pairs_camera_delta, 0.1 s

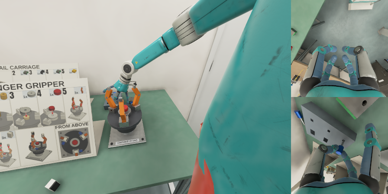R -179 2 603, -49 70 52, -11 54 -83, 10, tips 0 -12 123, 79 0 121, 0 12 123, -77 0 121. L -534 96 -154, -2 86 51, 99 -4 10, 23, tips 0 18 123, 18 0 123, 0 -18 123, -18 0 123. Base. Head -53 33. Camera 404, 0 -84 -55

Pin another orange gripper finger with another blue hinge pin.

R: position x=+0 y=-10 z=-6 grip=-10 thumb thumb_x=+0 thumb_y=+11 thumb_z=-6 index index_x=-1 index_y=+0 index_z=+0 middle middle_x=+0 middle_y=-16 middle_z=-10 ring ring_x=+2 ring_y=+0 ring_z=+1 | L: position x=+0 y=+0 z=+0 grip=+1 thumb thumb_x=+0 thumb_y=+1 thumb_z=+0 index index_x=+1 index_y=+0 index_z=+0 middle middle_x=+0 middle_y=+0 middle_z=+0 ring ring_x=+0 ring_y=+0 ring_z=+0 | base forward=+0 left=+0 turn_left=+0.0 | head pan=+0.1 tilt=+0.0
